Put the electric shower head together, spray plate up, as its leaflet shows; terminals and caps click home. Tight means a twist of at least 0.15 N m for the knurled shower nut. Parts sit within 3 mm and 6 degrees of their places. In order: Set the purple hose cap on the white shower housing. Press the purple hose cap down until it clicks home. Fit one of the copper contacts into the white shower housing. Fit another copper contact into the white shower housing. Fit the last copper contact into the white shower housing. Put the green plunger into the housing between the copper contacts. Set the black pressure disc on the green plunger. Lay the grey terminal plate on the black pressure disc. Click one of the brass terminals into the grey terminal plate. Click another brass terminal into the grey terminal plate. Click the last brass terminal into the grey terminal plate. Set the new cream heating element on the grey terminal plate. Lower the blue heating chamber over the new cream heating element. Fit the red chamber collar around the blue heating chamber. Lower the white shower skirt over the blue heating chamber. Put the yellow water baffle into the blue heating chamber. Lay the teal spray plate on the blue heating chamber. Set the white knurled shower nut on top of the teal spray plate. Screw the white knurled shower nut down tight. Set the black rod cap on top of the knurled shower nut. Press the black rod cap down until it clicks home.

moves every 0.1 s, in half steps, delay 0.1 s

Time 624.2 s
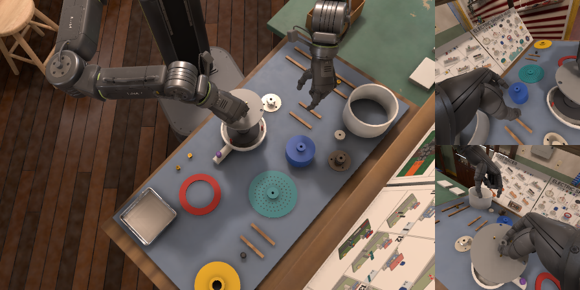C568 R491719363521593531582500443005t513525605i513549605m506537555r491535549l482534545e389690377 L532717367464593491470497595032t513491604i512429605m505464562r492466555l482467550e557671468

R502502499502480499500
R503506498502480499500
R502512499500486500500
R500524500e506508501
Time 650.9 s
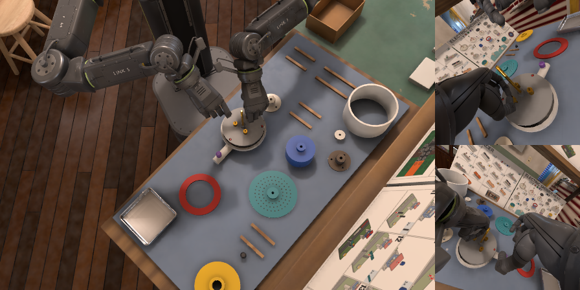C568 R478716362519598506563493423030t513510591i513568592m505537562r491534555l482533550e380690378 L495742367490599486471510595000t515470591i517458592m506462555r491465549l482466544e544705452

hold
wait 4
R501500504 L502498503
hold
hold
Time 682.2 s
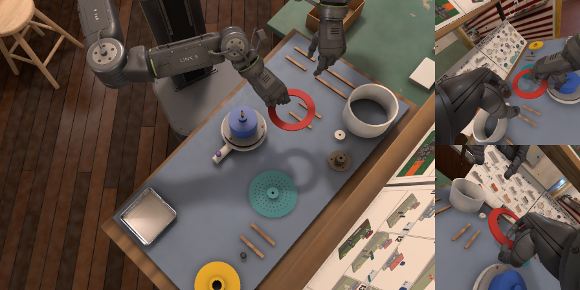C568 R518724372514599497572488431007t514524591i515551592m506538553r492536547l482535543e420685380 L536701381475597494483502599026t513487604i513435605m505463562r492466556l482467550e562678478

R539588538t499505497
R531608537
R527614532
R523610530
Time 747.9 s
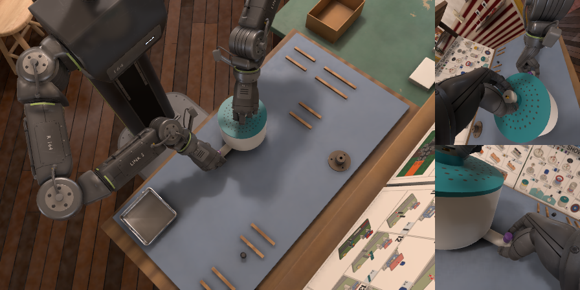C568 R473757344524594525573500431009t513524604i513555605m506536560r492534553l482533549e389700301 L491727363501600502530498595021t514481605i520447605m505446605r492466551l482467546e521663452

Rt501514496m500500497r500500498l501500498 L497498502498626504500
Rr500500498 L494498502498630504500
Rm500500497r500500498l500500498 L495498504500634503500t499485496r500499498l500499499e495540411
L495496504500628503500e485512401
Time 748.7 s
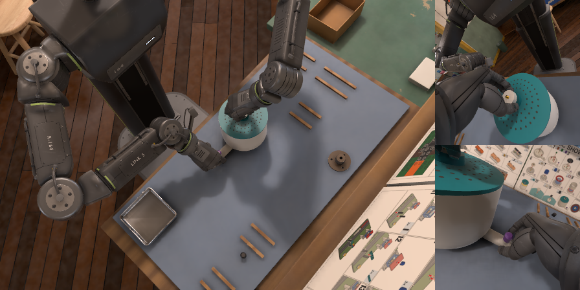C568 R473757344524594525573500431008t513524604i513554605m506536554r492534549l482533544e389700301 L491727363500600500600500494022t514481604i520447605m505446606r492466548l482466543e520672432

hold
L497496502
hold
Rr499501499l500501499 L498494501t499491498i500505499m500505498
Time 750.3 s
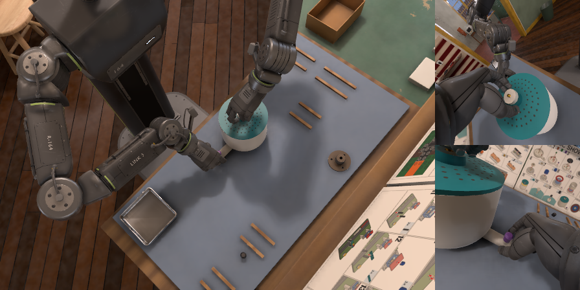C568 R473757344524594525573500431009t513524604i513555605m506537553r491535547l482535543e389700301 L492726363501600501573499568037t513485604i520436605m506436605r492466554l482467548e520661447

L496496501497402502500l500500501e427360473
L495496504498420501500l500500501e432390466
L495496504498434501500e466448481
L495500504500438500500e508510501
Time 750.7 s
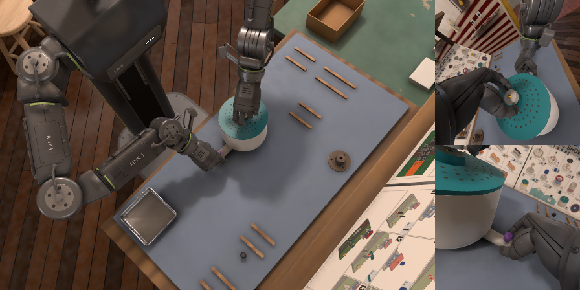C568 R473757344524594525573500431009t513524604i513555605m506537553r491535547l482535543e389700301 L492726363500600501515499599037t513485604i520436605m506436605r492466555l482467550e509638445

L497500500500422500500e540562507
L502498499497398500500e548582491
L503496498497378500500
L502494499496368498500
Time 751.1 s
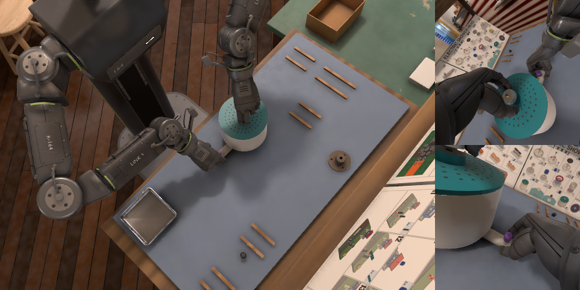C568 R473757344524594525573500431009t513524604i513555605m506537553r491535547l482535543e389700301 L492726364499600501465499594037t513485604i520436605m506436605r492466555l482467550e515648444

L497496500499366498500e453466385
L496498501500368497500e410426370
L497498502500380497500e391416382
L498496501500398497500
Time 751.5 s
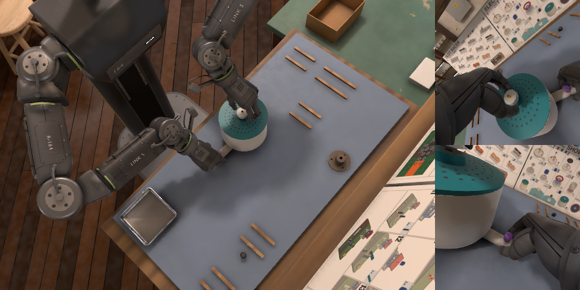C568 R473757344524594525573500431009t513524604i513555605m506537553r491535547l482535543e389700301 L492726363499600500413499550037t513485604i520436605m506436605r492466556l482467550e509643429

L500496503500428497500e447478443
hold
L500500503
hold
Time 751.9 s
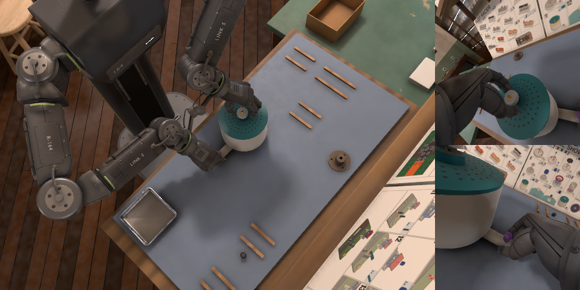C568 R473757344524594525573500431009t513524604i513555605m506537553r491535547l482535543e389700301 L492726363501600499400501503037t513485604i520436605m506436605r492466555l482467550e497637417

hold
L501500502501500502500t500497500i500503500m500504500
L504498502t500496500i500504500m500505500
L507498502501502502500t500496500i500504500m500505500
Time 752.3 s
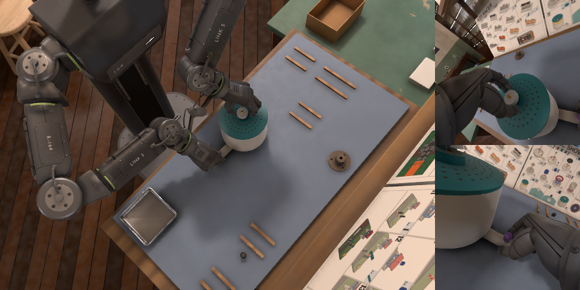C568 R473757344524594525573500431009t513524604i513555605m506537553r491535547l482535543e389700301 L492726363500600500400500503035t513484604i520437605m506437605r492466556l482467550e497637417

Rt500514496i503485495r500501499 L505498504500508500500t500496500i500504500m500505500
L504500502500526500500t500501500i500504500m500505500
L501500502500552500500m500505500
L500500500500584500500i500503500m500505500e533500557
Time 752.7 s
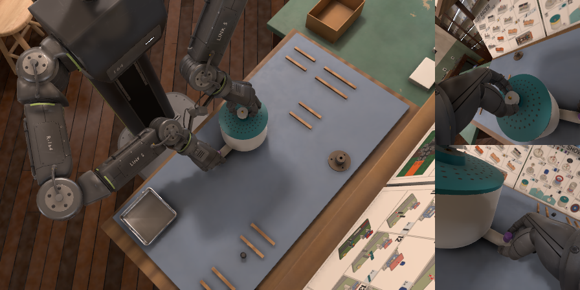C568 R473757344524594525573500431009t513524604i514554605m506537553r491536547l482535543e389700301 L493726363500600500401500512028t513484605i520443605m506445605r492466555l482467550e499637420

L498500501500610500500i500503500m500505500e566528588
L496500501498626501500i500503501m499500500e590564613
L496498501498632501500i500503501m500499500e593586623
L497498502498632501500i500505500e575588619
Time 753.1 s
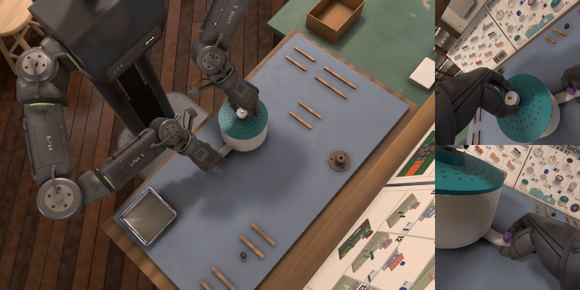C568 R473757344524594525572500431009t513524604i514554605m506537553r491536547l482535542e389700301 L492726362499600501428499569026t513484604i520446606m505447605r492466555l482467550e512644437

L497500502498632501500t500496500i500502499m500502499
L497500502498624501500t500490498i499505498m500505498r500500498l500500499
L496498501496616501500t501485497i499507497m500508497l501500498e519544538
L496498498496610501500t500486497i498509497r500500497e532584529
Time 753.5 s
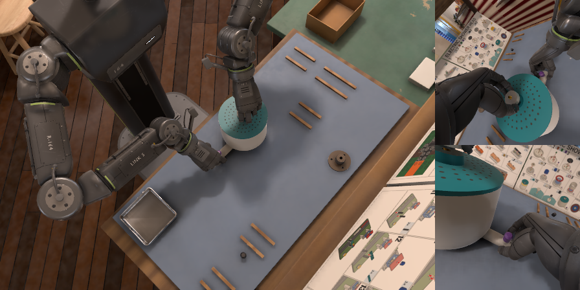C568 R473757344524594525572500431009t513524604i514554605m506537553r491536547l482535542e389700301 L492726363500600502489498599023t513482604i520446606m505447605r492466555l482467549e517652449

L497498500497612502500t500486497i499510497m500508497l501499498
L498498504500620503500t500485497r500500498l500500498
L495498504500626503500r500500498l500500498
L494498505500632503500r500500498l500500498
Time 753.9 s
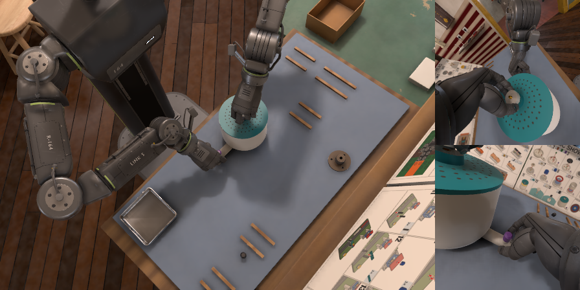C568 R473757344524594525572500431009t513524604i514554605m506537553r491536547l482535542e389700301 L492726363502600501553498585022t514481604i521446605m506448605r492466552l483467547e522666451

L495498504500634503500e497544412
R498500501 L495498504501628504500m499508497r500500498l500499498e485512401
L495498504502612503500e477482407
L495498504501586502500e474460422
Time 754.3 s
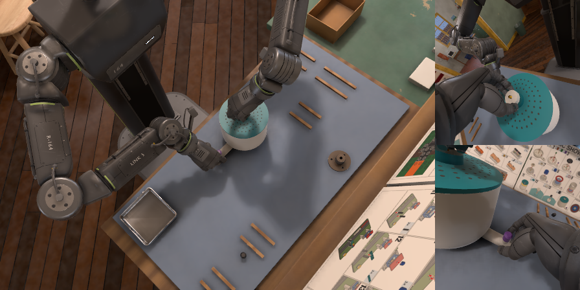C568 R473757344524594525572500431009t514524604i514554605m506537553r491536547l482535542e389700301 L492726363501600499599499514021t513481604i521446605m505447605r492467549l482466544e521673435

L498496504500550500500r499499499l500499499
L498496504502522499500
hold
Lt501486497r500499499
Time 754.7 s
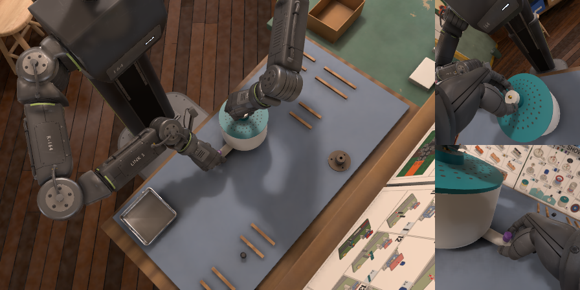C568 R473757344524594525573500431009t514524604i514554605m506537553r491536547l482535542e389700301 L491726363500600499599500485021t513481604i521446605m505447605r491466548l482465543e519669430

L498498501
Lt501492498i498506498m500505498
L502498503503498500500t500499500i500501500m500501500r500501500e496492495
Lt500501500i500499500m500499500r500501501
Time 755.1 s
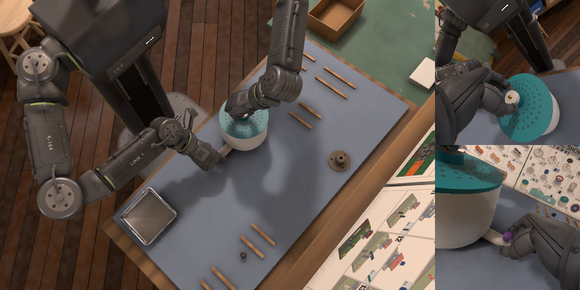C568 R473757344524594525572500431009t514524604i514554605m506537553r491536547l482535542e389700301 L491726363501600499599499484022t512481604i521446605m505447605r492465548l482465543e519669429

L504498502503498500500t500502500i500499500m500499500
L504498502501488502500t500502500i500499500m500499500
L501498502501466502500t500503500i500499499m500499499
L500498503500438500500t500506500i500493499m500492499r500500502l500500501e511488547
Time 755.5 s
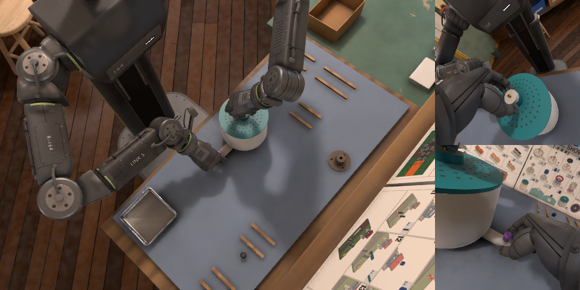C568 R473757344524594525573500431009t514524604i514554605m506537553r491536547l482535542e389700301 L492726363500600500599500489028t512483604i521442606m505443606r492466548l482465543e519668429

L498498504502406499500t500503500i499493499m500492498l500501503
Rt501514496i501486495 L498498504502384499500t501500500r500499504l501502503e509468586
L497498502501372502500i499499500m500499500r500500503l500501504
L497498502500370503500t500499500i500501500r500500503
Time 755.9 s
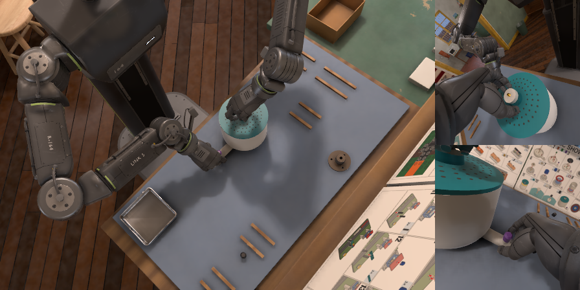C568 R473757344524594525573500431009t514524604i514554605m506537553r491536547l482535542e389700301 L493726363501600501590499543039t513486604i520435605m505435604r492466552l482467546e521665440

L496496501498376501500l500500502e486444558
L494496499498384501500i500501500r500500502
L493496500496398501500l500500501e448392491
L494496502498412501500l500500501e449400479
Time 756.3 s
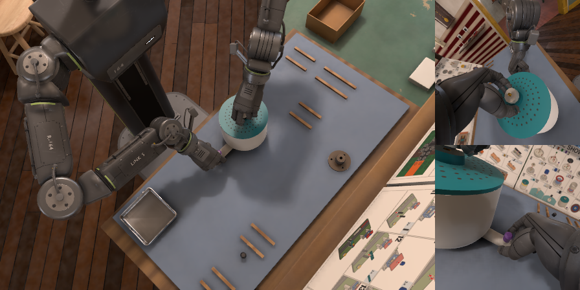C568 R473757344524594525573500431009t514524604i514554605m506537553r491536547l482535542e389700301 L493726363500600501538499593037t512485604i520436605m505436605r492466554l482467549e518655450

L494496505500422503500r500500501e475454486
L495498504501416502500e514524495
L500498500499396498500l501500501e531556484
L503496498496378498500
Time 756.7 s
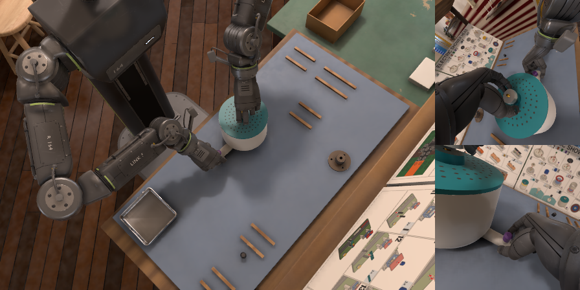C568 R473757344524594525573500431009t514524604i514554605m506537553r491536547l482535542e389700301 L492726364499600502488498599037t512485604i520436605m505436605r492466555l482467549e513644448

L502494496496368498500e492508416
R497498500500500500500 L498496497496366498500e460468387
L496498498499368498500e420430370
L497498500500376497500e392412374
